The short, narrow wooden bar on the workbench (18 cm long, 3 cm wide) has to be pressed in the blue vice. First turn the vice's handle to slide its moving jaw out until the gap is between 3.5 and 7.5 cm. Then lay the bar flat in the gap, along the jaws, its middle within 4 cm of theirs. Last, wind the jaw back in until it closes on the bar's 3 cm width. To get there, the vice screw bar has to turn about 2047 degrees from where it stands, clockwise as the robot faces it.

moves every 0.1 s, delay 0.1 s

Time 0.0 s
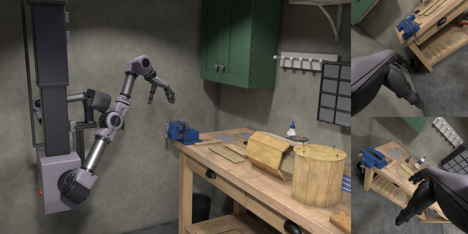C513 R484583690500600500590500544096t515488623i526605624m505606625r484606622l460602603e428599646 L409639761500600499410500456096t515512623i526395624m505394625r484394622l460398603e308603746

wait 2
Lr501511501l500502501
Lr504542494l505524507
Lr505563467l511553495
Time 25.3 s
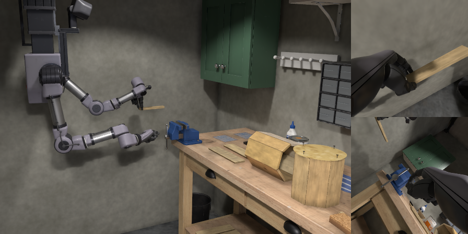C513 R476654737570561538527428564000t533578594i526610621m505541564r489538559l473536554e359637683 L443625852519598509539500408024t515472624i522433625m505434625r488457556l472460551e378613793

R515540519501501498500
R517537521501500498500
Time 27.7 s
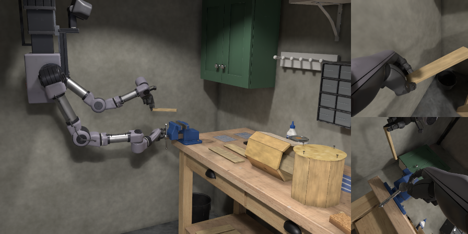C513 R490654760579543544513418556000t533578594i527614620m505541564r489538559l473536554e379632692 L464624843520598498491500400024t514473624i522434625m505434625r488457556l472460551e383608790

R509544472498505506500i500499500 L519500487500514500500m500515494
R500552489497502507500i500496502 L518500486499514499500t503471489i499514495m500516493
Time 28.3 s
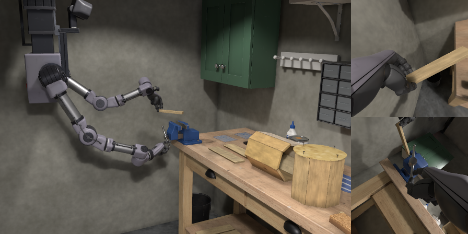C513 R493677753576552540524422557000t533578594i528623614m505541564r489538559l473536554e390628688 L477624833519598491461499408024t515473624i522434625m505434625r488457556l472460551e386604788

R477484548499492497500i499491504 L514500485500514499500t503472490i499513496m500515494
R485463537501494495500i499495502 L514500485500514500500t503469488i499515495m500517493
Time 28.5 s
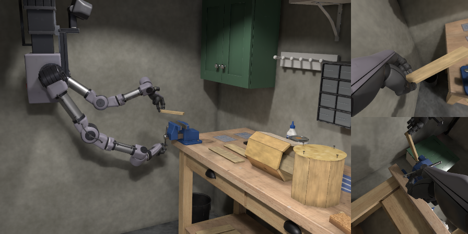C513 R487679763573553543521423560000t533578594i526609622m505541564r489538559l473536554e390627694 L480624830518598490452499412024t515473624i522434625m505434625r488457556l472460551e387603787

R496450518503498494500i500499501 L514500484499514500500t503470488
R505445499504501494500i500504499 L514500484499514500500t503470489i499514495m500516493
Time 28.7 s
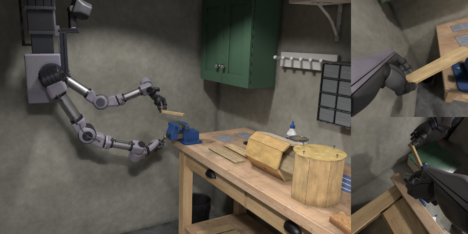C513 R484672771573551547516422560000t533578594i525600624m505541564r489538559l473536554e384629697 L482624827517598488443499418024t515473624i522434625m505434625r488457556l472460551e387602787

R514451477504504495500i501510497 L514501483500514499500t504467486i499516494m500518492
R522462462504506496500i501514496 L515501482500514499500t503472490i499513496m500515494
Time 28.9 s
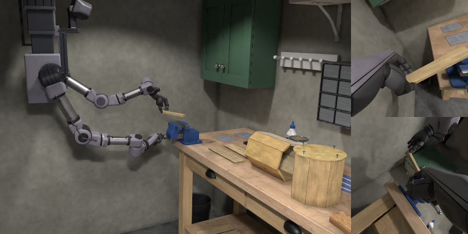C513 R483663772574547548513420558000t533578594i525594626m505541564r489538559l473536554e378631698 L485624824515598486435499424024t515473624i522434625m505434625r488457556l472460551e388600786

R527482451502508498500i501513496 L514501482499514499500
R526502448501509500500i501510497 L513501481499514499500t503470489i499514496m500516494
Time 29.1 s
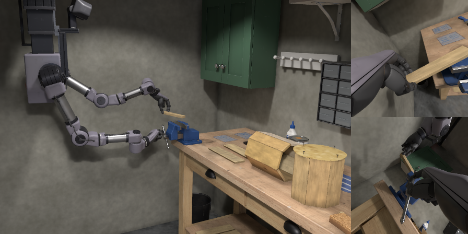C513 R486656765577544546513419557000t533578594i526601624m505541564r489538559l473536554e377632695 L487625820513598484427499431024t515473624i522434625m505434625r488457556l472460551e389599786

R518526456499507504500i501505498 L511502480500514500500t503472490i499513496m500515494
R508544471498505506500 L509503481500514500500
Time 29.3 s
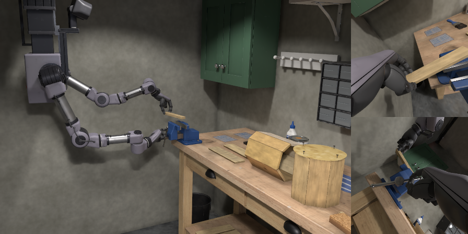C513 R492655755580543542515419556000t533578594i527614619m505541564r489538559l473536554e379632689 L490625816512598483421499439024t515473624i522434625m505434625r488457556l472460551e390598785

R499552491497502507500i500498501 L508503482499514500500
R490553509497499507500i499493504 L507503483499512500500t503471489i499515495m500516493
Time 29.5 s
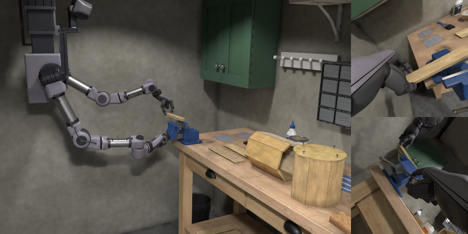C513 R494663749579547539520420556000t533578594i528622615m505541564r489538559l473536554e382631685 L492625812510598482415499448024t515473624i522433625m505434625r488457556l472460551e391597785

R482543529497496505500i499490506 L503502490500508500500t503472490i499514496
R476528544497493503500i499488506 L500501498t503473490m500515494
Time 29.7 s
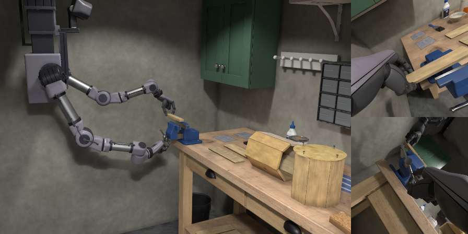C513 R493673749577551538523421557000t533578594i528624614m505541564r489538559l473536554e386630686 L494626807508598480410499456024t515473624i522434625m505434625r488457556l472460551e392595785

R475505551498492500500i499488506
R477484549499492498500i499489504
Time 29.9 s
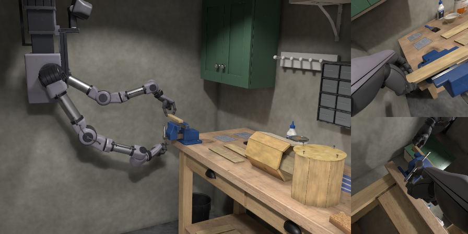C513 R489678757574553541523422559000t533578594i527616619m505541564r489538559l473536554e388628690 L494626806508598480409499459024t515473624i522434625m505434625r488457556l472460551e392595784

R486463535501495496500i500495502
R495451518503498494500i500501500
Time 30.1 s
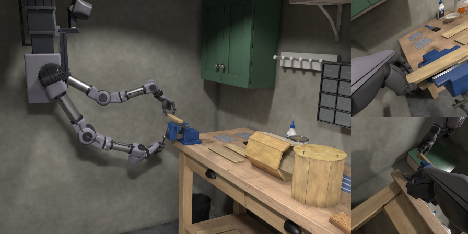C513 R484676767573552545519422560000t533578594i526604624m505541564r489538559l473536554e385629695 L494626807508598480409499459024t515473624i522434625m505434625r488457556l472460551e392595785

R505447497504501494500i501506498
R515450479504503494500i501512496
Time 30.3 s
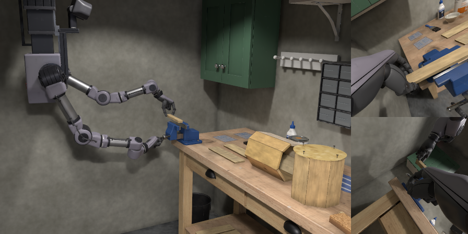C513 R482667772573549547515421559000t533578594i525595626m505541564r489538559l473536554e379631698 L493626807508598480409499459024t515473624i522434625m505434625r488457556l472460551e392595785

R522461461503506496500i502514496
R527477450503508498500i501513496
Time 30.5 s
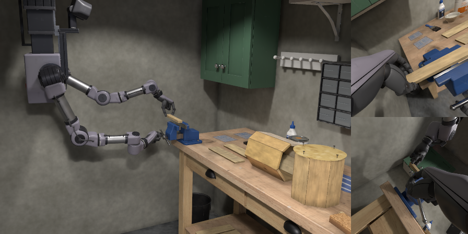C513 R483659769576545547512419558000t533578594i525597625m505541564r489538559l473536554e375632697 L493627808508598480409499459024t515473624i522434625m505434625r488457556l472460551e392595785

R525502449501509501500i501510497
R519526456499508504500i501505498
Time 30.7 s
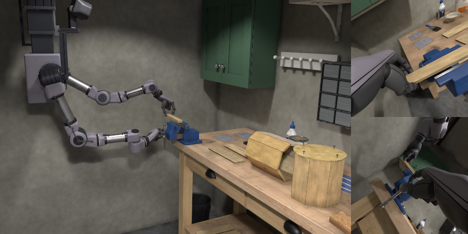C513 R487654759578543544513418556000t533578594i526609622m505541564r489538559l473536554e375633692 L493626808508598480409499459024t515473624i522434625m505434625r488457556l472460551e392595785

R507545473498505506500
R500552490497502506500
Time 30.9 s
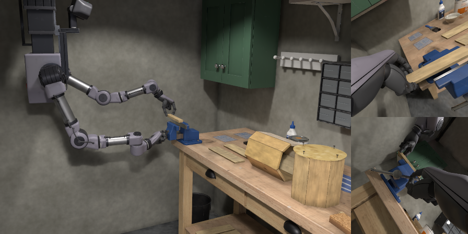C513 R492658750580545540518419556000t533578594i527619617m505541564r489538559l473536554e378633686 L494626807508598480409499459024t515473624i522434625m505434625r488457556l472460551e392595785

R491551510497499506500i499491505
R482544529497496506500i499488507
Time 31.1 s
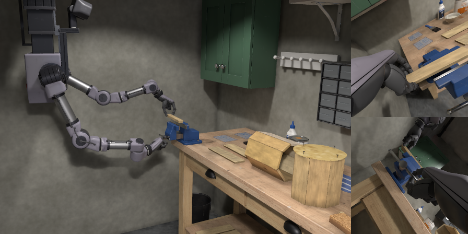C513 R492668747579549538522421557000t533578594i528623615m505541564r489538559l473536554e382632684 L494626807508598480409499459024t515473624i522434625m505434625r488457556l472460551e392595785

R476526544497493504500i499487507
R476509549497492501500i499491504
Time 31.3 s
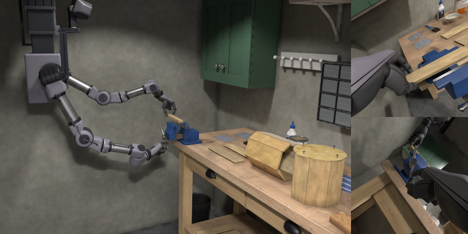C513 R490676752576552540524422558000t533578594i528620617m505541564r489538559l473536554e385630687 L494626806508598480409499459024t515473624i522434625m505434625r488457556l472460551e392595784

R483502534i499494502 L499500501499500500500
R493499516i500496501
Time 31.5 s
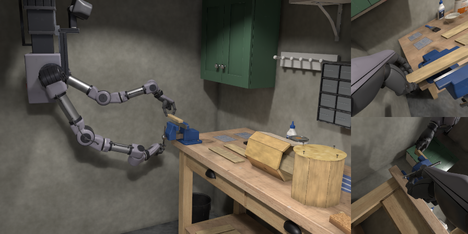C513 R485679762573553543521423560000t533578594i526608623m505541564r489538559l473536554e384630692 L494626807508598480409499459024t515473624i522434625m505434625r488457556l472460551e392595785

Ri500499500
R501503500i500502499
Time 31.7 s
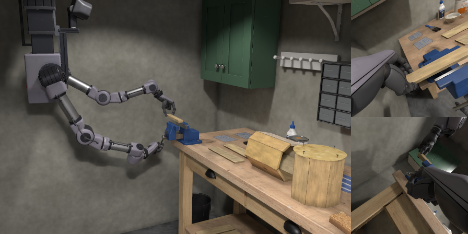C513 R483678766572553544520423561000t533578594i526607623m505541564r489538559l473536554e384630694 L494626808508598480409499459024t515473624i522434625m505434625r488457556l472460551e392595785

R500503500
Ri500503499
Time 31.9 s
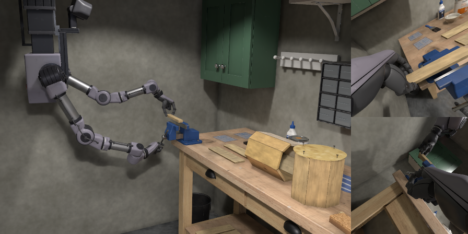C513 R483679766572554543520423561000t533578594i526607623m505541564r489538559l473536554e384629695 L494626807508598480409499459024t515473624i522434625m505434625r488457556l472460551e392595785

hold
hold
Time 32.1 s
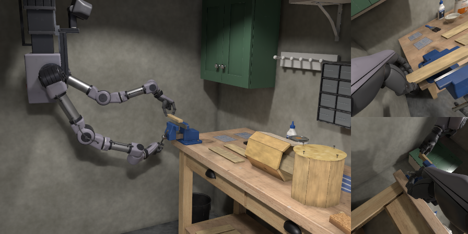C513 R483679766572554543520424561000t533578594i526609622m505541564r489538559l473536554e384629695 L494626807508598480409499459024t515473624i522434625m505434625r488457556l472460551e392595785

R504503492500501500500 L504504492499500499500
R507505483500502500500 L508508485498499498500
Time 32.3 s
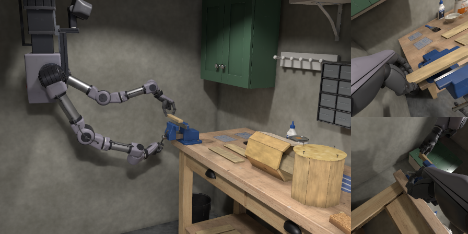C513 R483679766572554543520423561000t533578594i526610622m505541564r489538559l473536554e384629695 L494626807508598480409499459024t515473624i522434625m505434625r488457556l472460551e392595785

R511504473499504500500 L509511483
R513499469500505500500 L507513487
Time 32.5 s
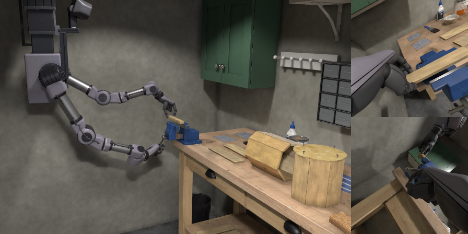C513 R485680761573554542521424561000t533578594i526610622m505541564r489538559l473536554e386629693 L496629803509597478409499458024t515473624i522434625m505434625r488457556l472460551e392595784

R514489469501505499500 L504514492
R514479471502504498500 L502514496
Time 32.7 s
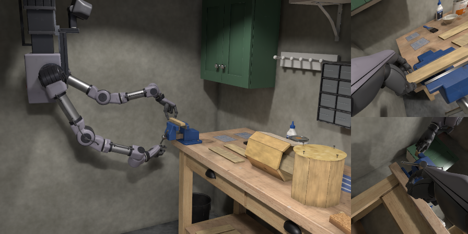C513 R488680754575554539524424560000t533578594i526610622m505541564r489538559l473536554e386629689 L497631801510597478409499458024t515473624i522434625m505434625r488457556l472460551e392594782

R511469477502503496500 L501512498
R507463488502502495500 L501508500
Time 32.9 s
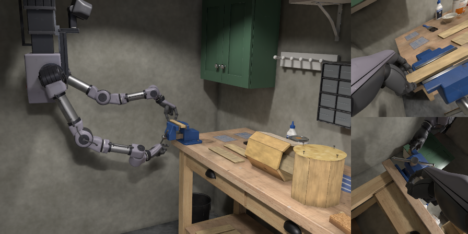C513 R491674748577552538524422558000t533578594i526610622m505541564r489538559l473536554e384631685 L498634800510597478409499458024t515473624i522434625m505434625r488457556l472460551e392594782

R502461499503501495500 L501503501
R498461510503500495500 L501501502
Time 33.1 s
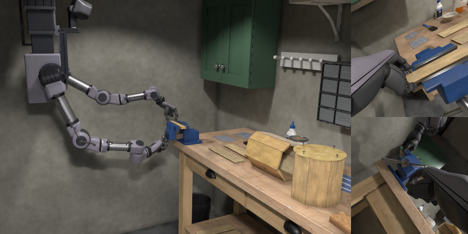C513 R492666746579548538521421557000t533578594i526610622m505541564r489538559l473536554e381632683 L498636800510597478409499458024t515473624i522434625m505434625r488457556l472460551e392594782

R491465525502497496500 L502500501
R486472539502495497500 L502500501
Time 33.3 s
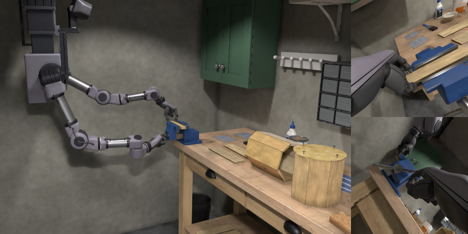C513 R491658749580545539518419555000t533578594i526609622m505541564r489538559l473536554e378633684 L498636800510597478409499458024t515473624i522434625m505434625r488457556l472460551e392594782

R483487548502493498500i500504499 L502499502
R481505553500492500500i501509497
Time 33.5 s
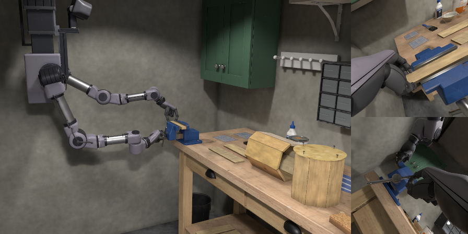C513 R488653756579543543515418555000t533578594i525598625m505541564r489538559l473536554e375633689 L499636799510597478409499458024t515473624i522434625m505434625r488457556l472460551e393593782

R482527547497493503500i501510497 L501499504
R484543533496495504500i501510497 Lt504470489i499514495m500516493
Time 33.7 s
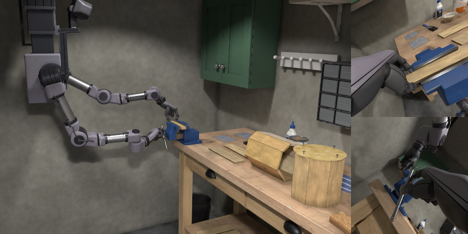C513 R485655766577543547513418555000t533578594i526603624m505541564r489538559l473536554e375633695 L499636800510597478409499458024t515473624i522434625m505434625r488457556l472460551e393593783

R491553511495498505500i501508497 Lt505466486i499516494m500517492
R500553491494501506500i500504498 Lt506462484i499517494m500519492
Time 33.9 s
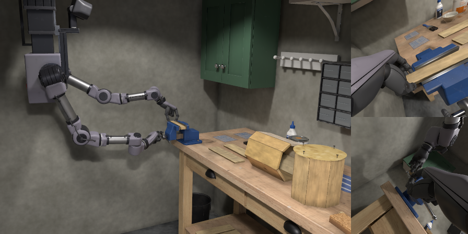C513 R482664772574547548514419557000t533578594i527614620m505541564r489538559l473536554e377631698 L499636800510597478409499458024t514474624i522435625m505435624r488457556l472460551e393593783

R509545472495503505500i500499500 Lt506460482i499518493m500520491
R515532458496505503500i500497501
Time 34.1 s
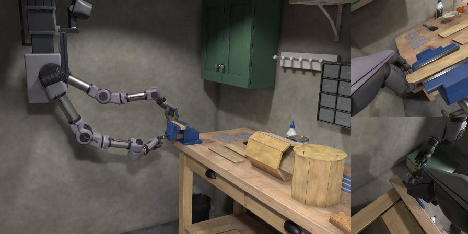C513 R483674769573551545518422559000t533578594i528622616m505541564r489538559l473536554e382630697 L499636801510597478409500458024t514473624i522435625m505435624r488457556l472460551e393593783

R521512450498507501500i499494503 L500500500
R523490448500507499500i499491505
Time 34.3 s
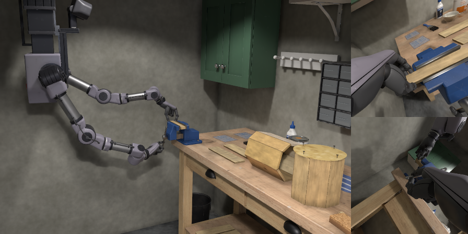C513 R486680762574554542522423561000t533578594i528624614m505541564r489538559l473536554e386629693 L499636801510597478409500458023t514473624i522435625m505435624r488457556l472460551e393593783

R521468458502506497500i499490505
R516455474504504495500i499491504 Lt506467487i499515495m500516493
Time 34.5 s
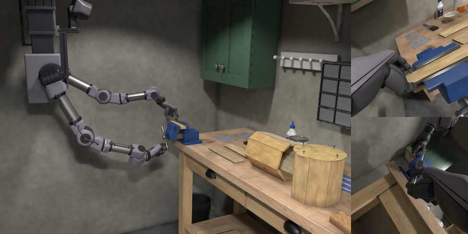C513 R490676752576553538523423560000t533578594i527618618m505541564r489538559l473536554e386630688 L499636801510597478409500458023t515473624i522435625m505435624r488457556l472460551e393593783

R508448496505502494500i499493503 Lt505472490i499512496m500514494
R500449515505499494500i500496501
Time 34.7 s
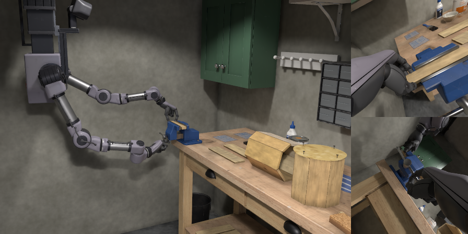C513 R493667747579549538521421558000t533578594i526607622m505541564r489538559l473536554e382631684 L499636800510597478409499458024t515473624i522434625m505435624r488457556l472460551e393593783

R492460533505496496500 Lt504469489i499514496m500515494
R486474545504494497500 Lt504466486i499516494m500517493
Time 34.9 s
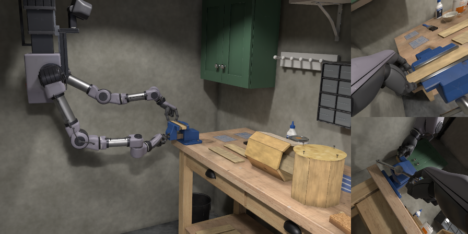C513 R492657751580545540517419556000t533578594i525597625m505541564r489538559l473536554e379633686 L499636800510597478409499458024t516474624i522434625m505435624r488457556l472460551e393593783

R482496551501493500500i501514497 Lt505462484i499518494m500518492
R481516552499493502500i502517496 Lt505461482i499519493m500519491
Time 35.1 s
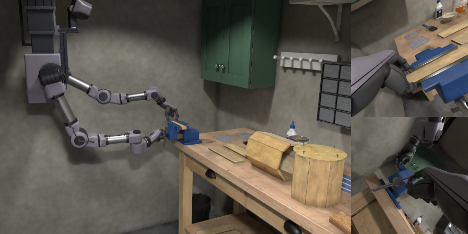C513 R489653759579542544513417555000t533578594i525594625m505541564r489538559l473536554e377633691 L499636800510597478409500458024t515473624i522434625m505435624r488457556l472460551e393593783

R483536541497495504500i502516495 Lt504467487i499515495m500516493
R487549523495497505500i501511496 Lt504468488
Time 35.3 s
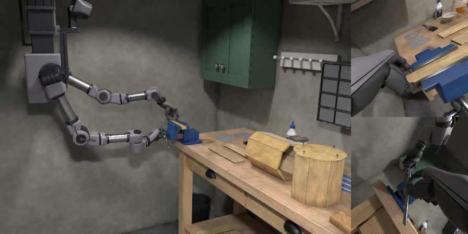C513 R485657769576544548513418556000t533578594i526608622m505541564r489538559l473536554e377632696 L499636800510597478409499458023t515473624i522435625m505435624r488457556l472460551e393593783

R497554499494499506500 Lt505464485i499516494m500517492
R505550481495501505500i500501500 Lt506460482i499518493m500519491
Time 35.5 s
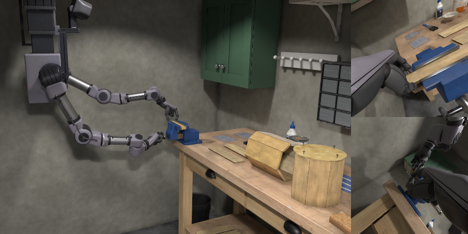C513 R483667773574548547515420558000t533578594i527618618m505541564r489538559l473536554e380630699 L499636801510597478409500458024t515474624i522435625m505435624r488457556l472460551e393593783

R513537464496504504500i500497502
R518523453497507502500i499493503
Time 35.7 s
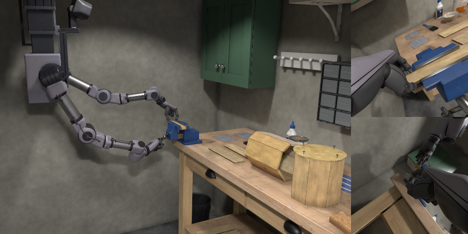C513 R485676769573552545519422560000t533578594i528624615m505541564r489538559l473536554e385628697 L499636801510597478409500458023t515474624i522435625m505435624r488457556l472460551e393593783

R519506455498507501500i499490505
R518494462500505500500i499489506 Lt505463484i499517494m500517492
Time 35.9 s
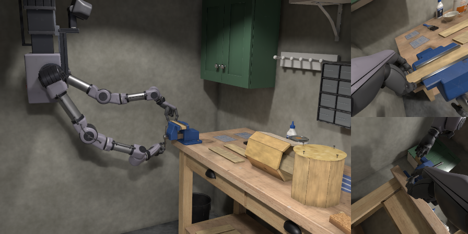C513 R488680760574554540522424561000t533578594i528622615m505541564r489538559l473536554e389628693 L498636801510597478409500458023t515473624i522435625m505435624r488457556l472460551e393593783

R513489473501504499500i499489505 Lt504469489i499513496m500514495
R510487483502503499500i499490504 Lt504471490
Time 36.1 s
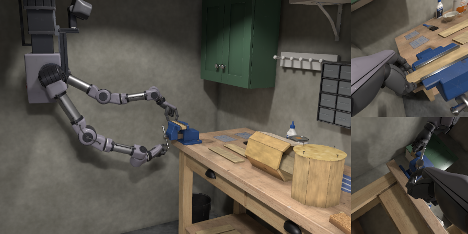C513 R491678752575553538523424560000t533578594i527616619m505541564r489538559l473536554e388628689 L499636801510597478409500458024t515473624i522435625m505435624r488457556l472460551e393593783

R506487490502502499500i499490504 Lt504469489
R505488492501502499500 Lt504470489i499513496
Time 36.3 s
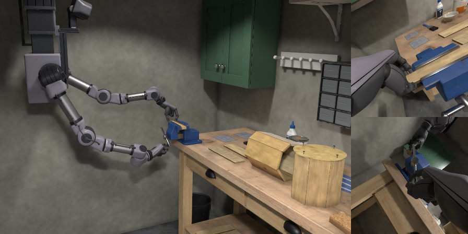C513 R492676750576552538524423559000t533578594i526608622m505541564r489538559l473536554e388629686 L499636801510597478409500458024t515474624i522434625m505435625r488457556l472460551e393593783

Lt504471490
Ri500503499 Lt504470489m500515494
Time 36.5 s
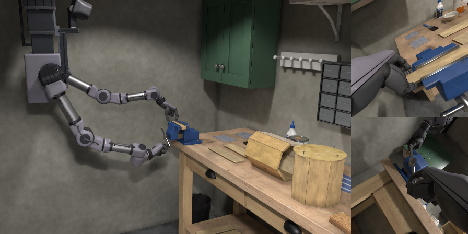C513 R492674749577552537523423559000t533578594i525601625m505541564r489538559l473536554e386630686 L499636801510597478409500458024t515473624i522434625m505434625r488457556l472460551e393593783

R505495497502501500500i501505498 Lt504466486i499516494m500517492
Ri501506498 Lt505462483i499518493m500519491
Ri501508497 Lt505461482i499519493
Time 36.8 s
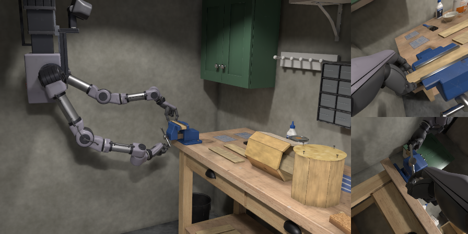C513 R492674749577552537523423559000t533578594i525601624m505541564r489538559l473536554e386630685 L499636801510597478409500458024t515473624i522434625m505435625r488457556l472460551e393593783

R505496499 Lt504469488i499514495m500515494
R501506507501500501500i501509497 Lt501489498i500505499m500505499
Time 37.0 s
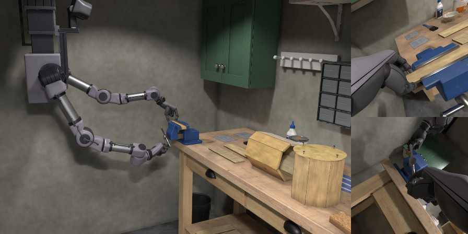C513 R492675749577552537523423559000t533578594i526601624m505541564r489538559l473536554e386630685 L499636801510597478409500458023t515473624i522434625m505435624r488457556l472460551e393593783

R494514513501498502500i501509497 Lt500501500i500499500m500500501
R481510504500498503500i501506498 Lm500499500
